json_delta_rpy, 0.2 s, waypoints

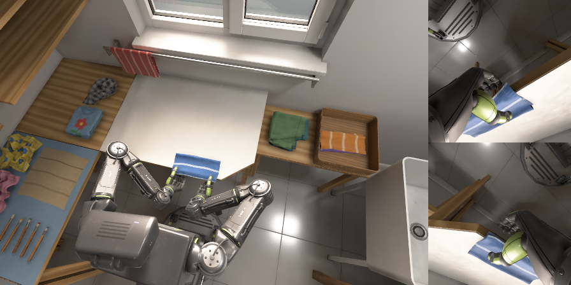R 355 -106 798, 98 0 -21, -21 0 -98, 58, tips 15 12 125, 21 85 126, 4 84 125, -12 86 122, -28 87 109. L 357 79 802, 98 -1 -22, 22 1 98, 62, tips 15 -8 124, 21 -85 125, 4 -85 125, -13 -86 122, -28 -88 109. Base. Camera 143 -256 1887, 36 16 -92, 25 -97 -7

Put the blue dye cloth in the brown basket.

{"right": {"position": {"x": 1.0, "y": -0.1, "z": 0.5}, "rotation": {"roll": -0.3, "pitch": -5.0, "yaw": 0.0}, "grip": 0.64, "thumb": {"thumb_x": 0.3, "thumb_y": -2.8, "thumb_z": -0.4}, "index": {"index_x": 0.0, "index_y": 0.4, "index_z": -0.1}, "middle": {"middle_x": 0.0, "middle_y": 1.1, "middle_z": -0.3}, "ring": {"ring_x": 0.0, "ring_y": -0.7, "ring_z": 0.0}}, "left": {"position": {"x": 1.1, "y": -0.1, "z": 0.6}, "rotation": {"roll": 0.3, "pitch": -5.5, "yaw": 0.0}, "grip": 0.65, "thumb": {"thumb_x": 0.0, "thumb_y": 0.2, "thumb_z": 0.0}, "index": {"index_x": 0.0, "index_y": -0.2, "index_z": 0.0}, "middle": {"middle_x": 0.0, "middle_y": 0.2, "middle_z": 0.1}, "ring": {"ring_x": 0.0, "ring_y": 0.2, "ring_z": 0.0}, "little": {"little_x": -0.1, "little_y": 0.0, "little_z": 0.0}}, "base": {"forward": 0.0, "left": 0.1, "turn_left": 0.0}}
